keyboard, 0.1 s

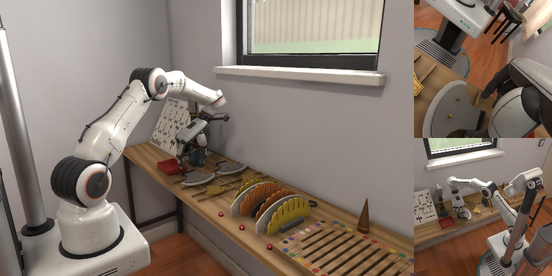R -85 479 1211, -2 100 1, -86 -1 -51, 46, tips 21 19 177, 22 112 178, 9 62 106, -14 57 94, -30 56 84. Base. Camera 555, -1 29 96, 100 4 0

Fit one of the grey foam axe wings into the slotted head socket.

> d1 f2 s1 q1 x1
